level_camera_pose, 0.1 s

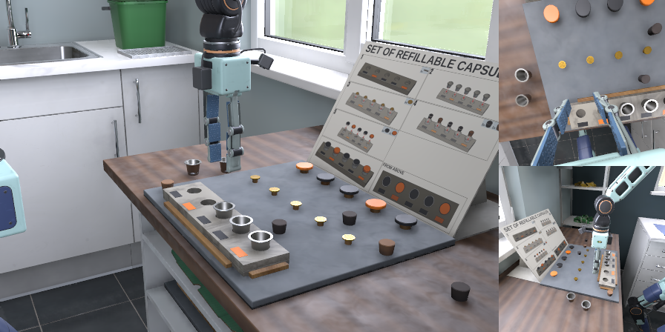R -48 329 974, 0 100 -1, 56 -1 -83, 54. Camera 424, 0 34 94, 100 0 0
R488582494500600499556499417054

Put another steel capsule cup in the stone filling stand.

R487582506500600500556500417054
